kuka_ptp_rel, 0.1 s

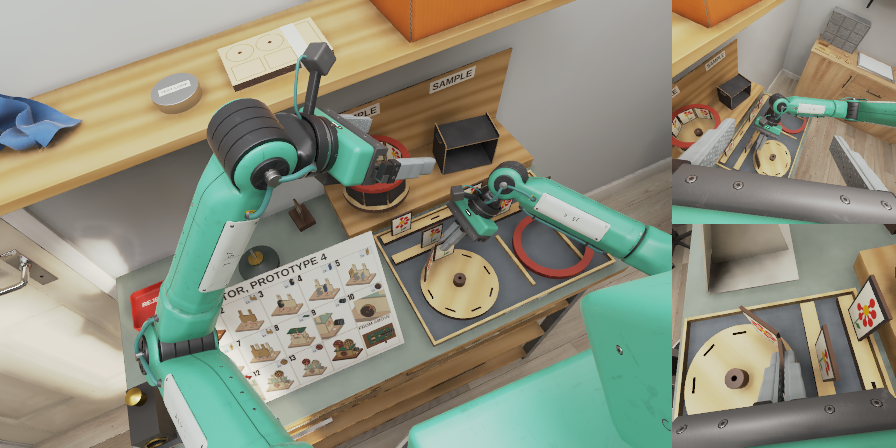R joints 23 32 -35 96 -107 76 -62, 537 -132 88, -1 63 -77, 100 3 1, 3. L joints 61 24 -28 127 -97 89 14, 471 24 555, 21 -80 -56, -95 -30 9, 110. Torso joints 825. Base. Camera 112 181 958, 56 -10 -82, -35 -93 -13

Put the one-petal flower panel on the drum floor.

R: PTP_REL {A1 1.40, A2 -0.64, A3 -1.18, A4 -1.20, A5 1.02, A6 1.66, A7 -2.93}
R: GRIP(0.1)
